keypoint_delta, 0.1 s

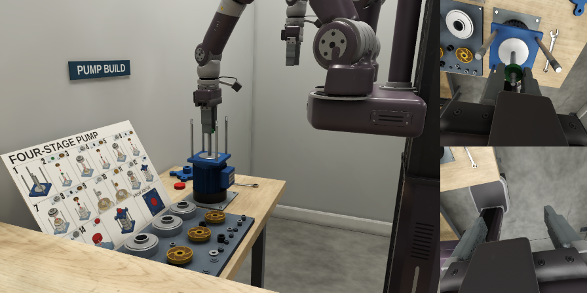R 266 25 1302, -1 100 0, 37 0 93, 94. L -34 221 1059, 1 100 0, 38 -1 92, 29. Base. Camera 1180, 0 26 97, 100 0 0

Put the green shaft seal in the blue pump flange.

R500500500 L500500500503500509495500491 B500500500
